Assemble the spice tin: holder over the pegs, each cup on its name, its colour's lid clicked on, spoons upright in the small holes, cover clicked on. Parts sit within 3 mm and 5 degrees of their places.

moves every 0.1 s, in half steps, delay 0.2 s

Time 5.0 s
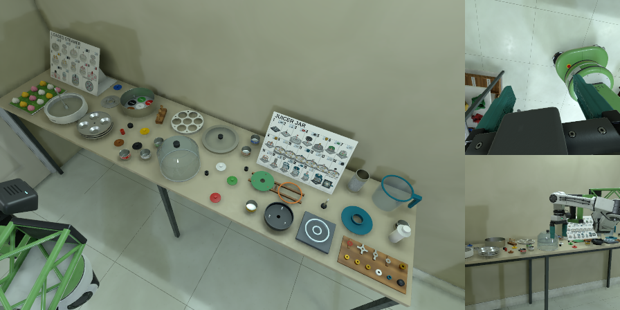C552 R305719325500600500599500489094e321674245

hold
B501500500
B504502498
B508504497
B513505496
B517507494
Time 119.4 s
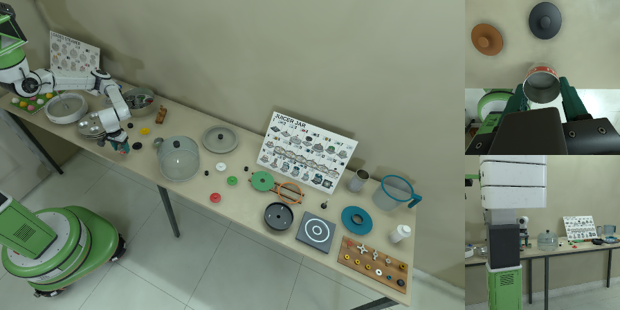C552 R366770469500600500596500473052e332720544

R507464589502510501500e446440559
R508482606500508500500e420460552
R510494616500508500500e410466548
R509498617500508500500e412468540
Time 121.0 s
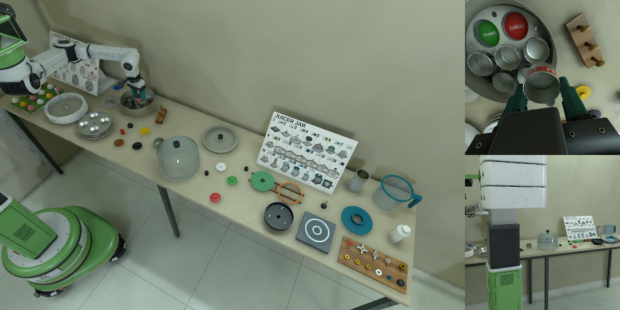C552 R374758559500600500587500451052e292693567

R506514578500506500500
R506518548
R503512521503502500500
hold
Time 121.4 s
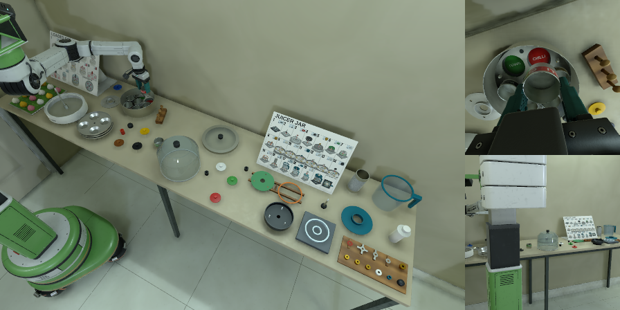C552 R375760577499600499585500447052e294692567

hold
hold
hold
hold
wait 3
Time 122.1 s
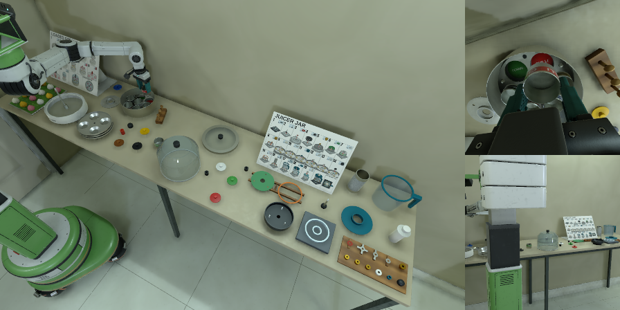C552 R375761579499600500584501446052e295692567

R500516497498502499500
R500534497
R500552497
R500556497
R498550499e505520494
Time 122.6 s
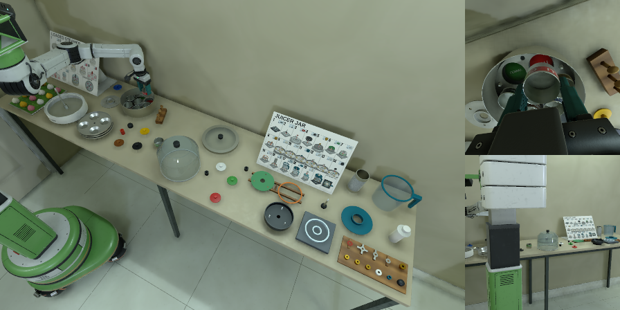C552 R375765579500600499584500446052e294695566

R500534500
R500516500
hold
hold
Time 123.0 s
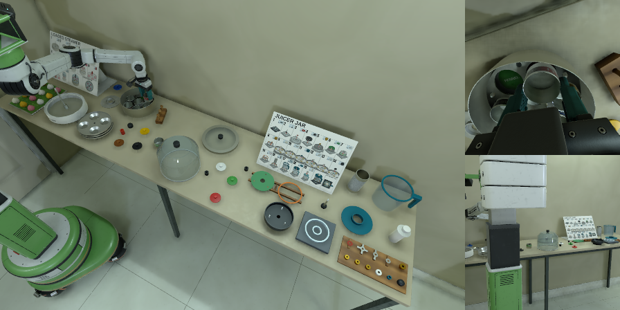C552 R375776579500600499584500446052e296699565

R500500500501498498500
R500504503
R500510503
R500516500
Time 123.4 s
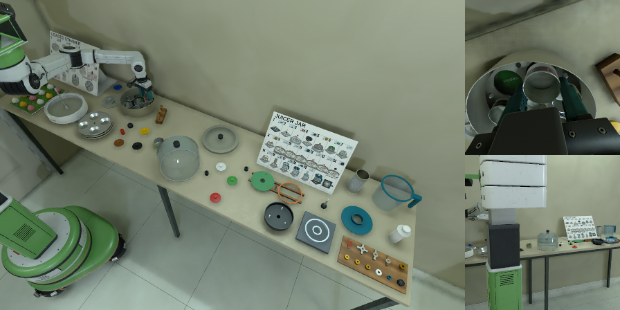C552 R375776579501600500584500446052e295700565

R498520499
R500522500
R500516500
hold
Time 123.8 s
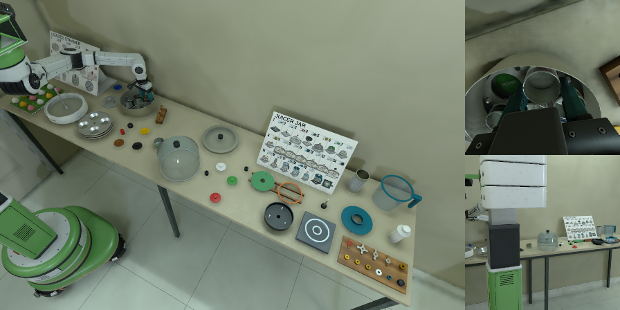C552 R375780579501600500584500446052e296702564

hold
R500500500500500500510
R500500500500500500507
hold
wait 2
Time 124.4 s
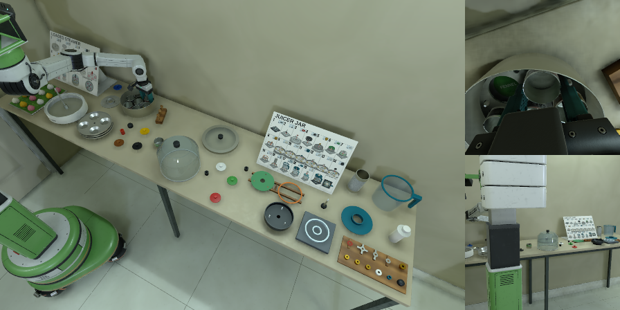C552 R375781579500600500584500446052e296703564

hold
hold
hold
R501476498
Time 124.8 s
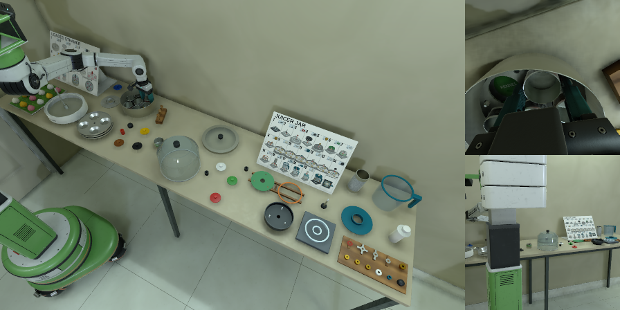C552 R375781579500600500584500446059e296703564

R501452498502500501500
R500438500
R502440494500498500507e495464512
R507448477500496500500
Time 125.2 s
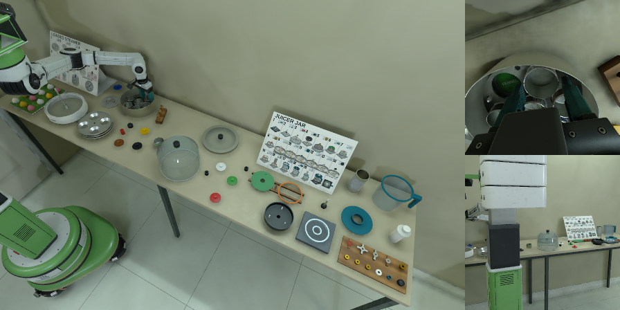C552 R375777579500600501584500446059e295701564

R516460455500494500500
R528476429499492502500
R535486411499492502500
R539494401500492500500e539504495
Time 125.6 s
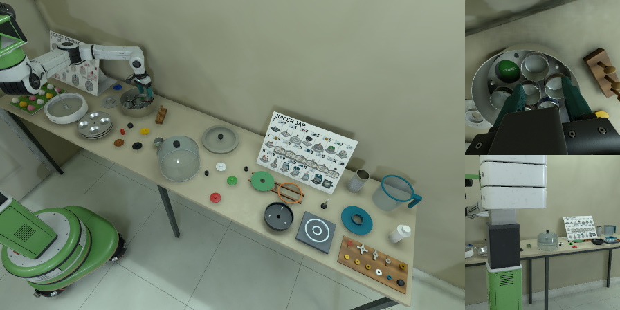C552 R377766574500600501586500448059e295695566

R539498401500492500500e543504493
R537500400500492500500e549508490
R539500398498492499500e554510487
R539500398498492499500
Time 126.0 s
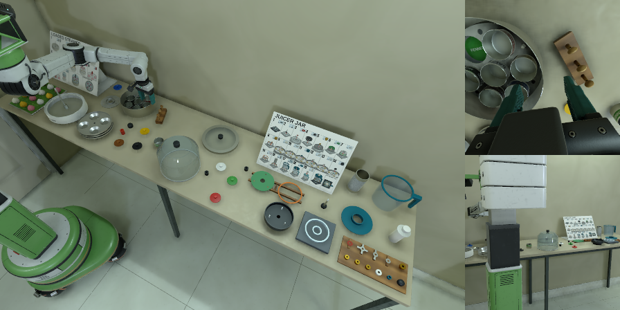C552 R385764555500600501589500454066e303696565

R539500401499492502500
R539500401500492500500
R539500401500492500500
R537500400500492500500e570506469
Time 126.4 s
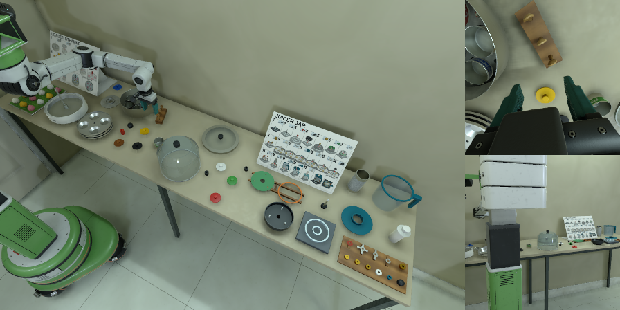C552 R393764533500600500591500459066e316698561

R539500398500492500500e573504463
R539506401498492499500e571508459
R536516407498490499500
R529534424500490500500
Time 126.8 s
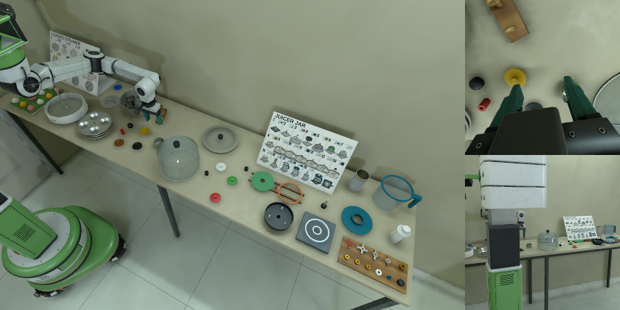C552 R401764512500600501594501465066e331700554

R522546445500492500500
R512548468500494500500
R505540486
R501522496
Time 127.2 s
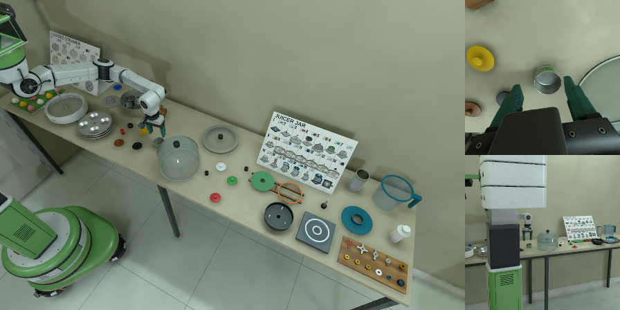C552 R407771496499600501596501472066e342705545

hold
hold
hold
hold
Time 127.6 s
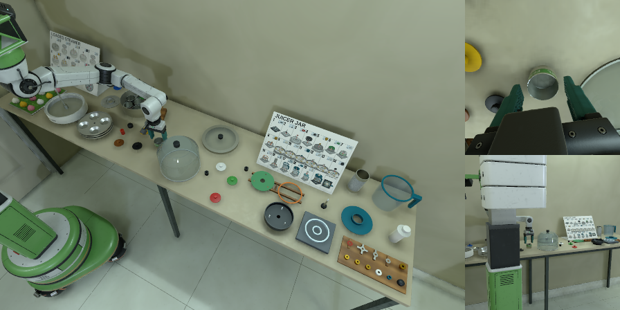C552 R408776494500600501596501473066e343708543

R500512500498498499500
R499526502
R499530502
R500524500e500506497
R500514500
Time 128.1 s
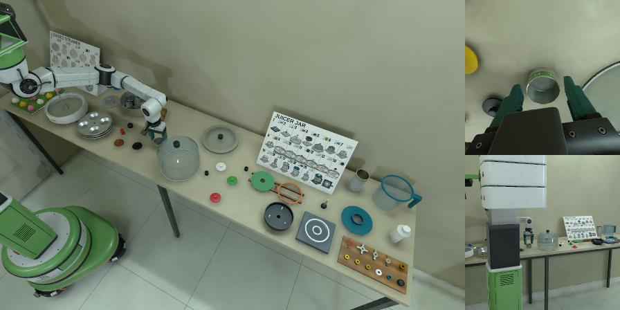C552 R408780494500600500596500473066e342710543

hold
R500500500
R500500500500500500474
hold
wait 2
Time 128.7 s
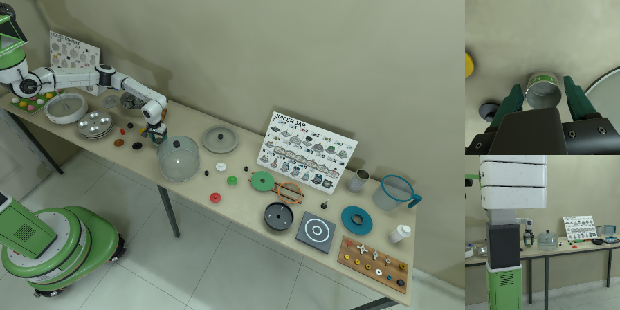C552 R408782494500600500596500473066e342711542

hold
hold
hold
hold
hold
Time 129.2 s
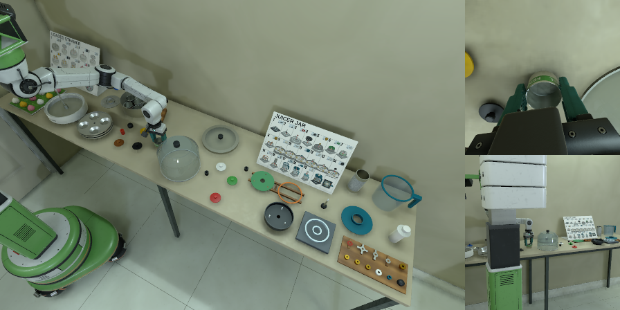C552 R408782494500600500596500473052e342711542

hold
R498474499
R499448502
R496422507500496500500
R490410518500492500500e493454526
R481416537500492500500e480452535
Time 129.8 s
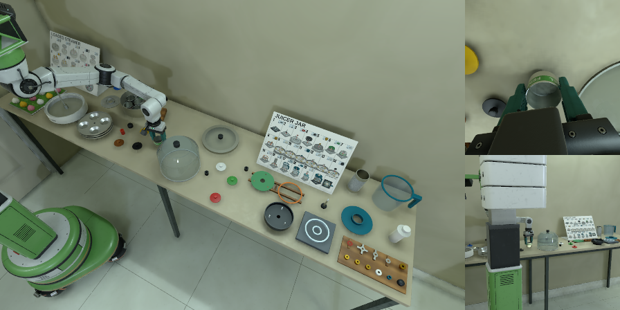C552 R408777494500600500596500473052e342709543

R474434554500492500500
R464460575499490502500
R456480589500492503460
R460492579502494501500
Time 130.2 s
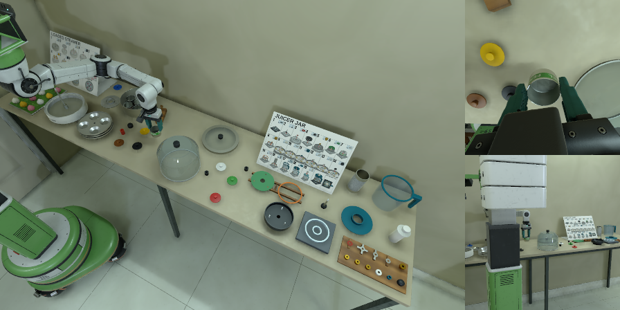C552 R404761502501600500598499479041e337700551

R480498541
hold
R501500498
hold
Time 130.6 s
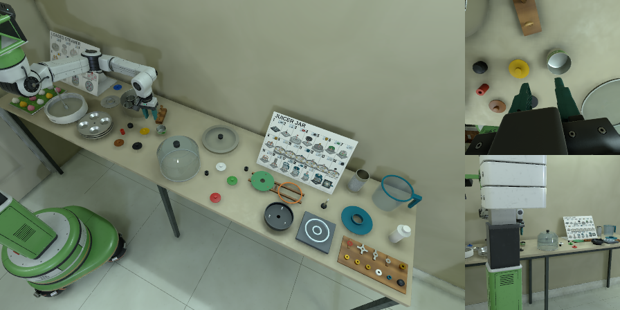C552 R397758516500600500599500484034e326699557

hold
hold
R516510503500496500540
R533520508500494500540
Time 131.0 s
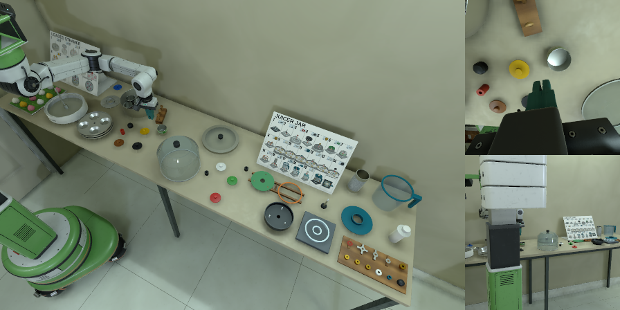C552 R397758516500600500599500484000e326699557

R542530510500492500540
R539536510500490500540
R530552508500488500540
R520564504498488499540
